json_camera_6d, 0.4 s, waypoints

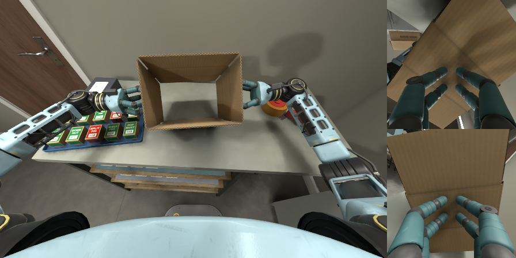R 140 -116 471, -99 11 -2, -11 -99 -1, 14, tips 18 -15 131, 19 15 131, -19 15 131, -19 -15 131. L -159 -102 463, 99 -6 10, -10 -82 57, 14, tips 19 16 131, 19 -15 131, -19 -16 131, -19 15 131. Base. Head 0 55. Camera 490, 0 -57 -82
{"right": {"position": [0.140, -0.116, 0.471], "rotation": [0.022, 0.007, -1.000, -0.110, -0.994, -0.009], "gripper": 0.014, "thumb": [0.018, -0.015, 0.131], "index": [0.019, 0.015, 0.131], "middle": [-0.019, 0.015, 0.131], "ring": [-0.019, -0.015, 0.131]}, "left": {"position": [-0.159, -0.102, 0.463], "rotation": [-0.045, 0.574, 0.818, -0.102, -0.817, 0.568], "gripper": 0.014, "thumb": [0.019, 0.016, 0.131], "index": [0.019, -0.015, 0.131], "middle": [-0.019, -0.016, 0.131], "ring": [-0.019, 0.015, 0.131]}, "base": [0.000, 0.000, 0.000], "head": [0.001, 0.960]}

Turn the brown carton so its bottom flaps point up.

{"right": {"position": [0.135, -0.115, 0.471], "rotation": [0.014, 0.009, -1.000, -0.117, -0.993, -0.010], "gripper": 0.019, "thumb": [0.018, -0.015, 0.131], "index": [0.019, 0.020, 0.134], "middle": [-0.019, 0.015, 0.131], "ring": [-0.019, -0.015, 0.131]}, "left": {"position": [-0.153, -0.103, 0.463], "rotation": [-0.053, 0.574, 0.817, -0.105, -0.817, 0.567], "gripper": 0.015, "thumb": [0.019, 0.016, 0.131], "index": [0.019, -0.015, 0.131], "middle": [-0.019, -0.021, 0.134], "ring": [-0.019, 0.016, 0.132]}, "base": [-0.003, -0.017, 0.028], "head": [0.000, 0.956]}
